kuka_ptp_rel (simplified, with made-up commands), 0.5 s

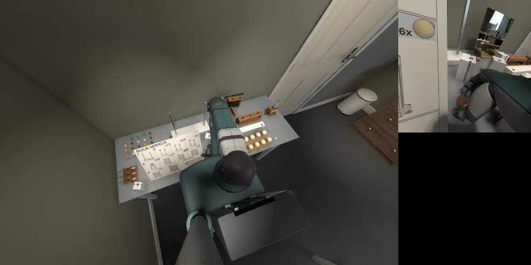R joints 12 98 123 -84 38, 339 -24 20, 28 32 -90, 75 -66 -1, 37, tips 15 21 124, 21 73 125, 4 73 125. Torso joints 875. Base. Head -18 62. Camera 1 153 1028, 45 -14 -88, -31 -95 0

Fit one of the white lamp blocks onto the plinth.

PTP_REL {A1 1.03, A2 -5.13, A3 7.31, A4 -2.20, A5 -0.02}
